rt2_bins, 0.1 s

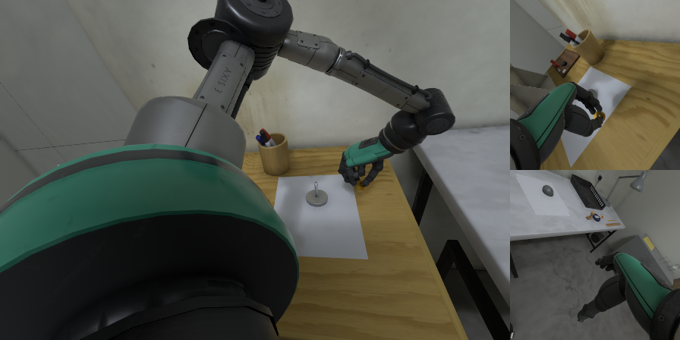R 409 -331 265, 0 0 -100, 100 0 0, 96, tips 15 -12 123, 21 106 124, 4 106 125, -13 107 122, -28 104 102. L 471 423 51, 0 0 -100, 56 -83 0, 9, tips 15 -34 123, 23 -56 125, 6 -59 125, -10 -41 57, -22 -41 51. Base. Head 67 32. Camera 130 82 461, 20 78 -59, 90 -39 -20

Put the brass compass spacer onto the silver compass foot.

0 128 128 128 128 128 128 0 128 128 128 128 128 128 128 128 128 128 128 128 128 128 128 117 137 133 128 128 128 255 128 127 128 128 129 127 128 128 128 128 128 128 128 128 128 128 128 128 128 128
